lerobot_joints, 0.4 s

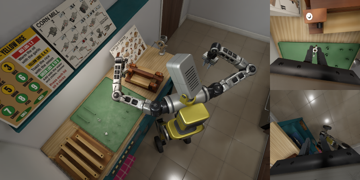R joints 102 81 -75 124 -72 110 -68, 310 -330 217, 0 1 -100, -91 -42 0, 34. L joints 83 53 -65 78 -98 108 -39, 503 363 158, -1 0 -100, -88 -47 1, 15. Torso joints 397. Base. Camera -319 384 1279, 50 -6 -87, -28 -95 -9
{"right_j1.pos": 101.9, "right_j2.pos": 81.1, "right_j3.pos": -75.2, "right_j4.pos": 124.4, "right_j5.pos": -72.5, "right_j6.pos": 110.2, "right_j7.pos": -68.0, "right_grip.pos": 31, "left_j1.pos": 82.6, "left_j2.pos": 53.3, "left_j3.pos": -65.3, "left_j4.pos": 77.9, "left_j5.pos": -98.3, "left_j6.pos": 107.6, "left_j7.pos": -39.4, "left_grip.pos": 13, "t1.pos": 396.8, "forward.pos": 0.0, "left.pos": 0.0, "turn_left.pos": 0.0}

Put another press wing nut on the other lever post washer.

{"right_j1.pos": 100.7, "right_j2.pos": 81.0, "right_j3.pos": -73.9, "right_j4.pos": 124.4, "right_j5.pos": -72.5, "right_j6.pos": 110.4, "right_j7.pos": -67.9, "right_grip.pos": 31, "left_j1.pos": 92.0, "left_j2.pos": 38.0, "left_j3.pos": -74.2, "left_j4.pos": 60.1, "left_j5.pos": -97.1, "left_j6.pos": 105.5, "left_j7.pos": -24.7, "left_grip.pos": 0, "t1.pos": 396.7, "forward.pos": 0.0, "left.pos": 0.0, "turn_left.pos": 0.0}
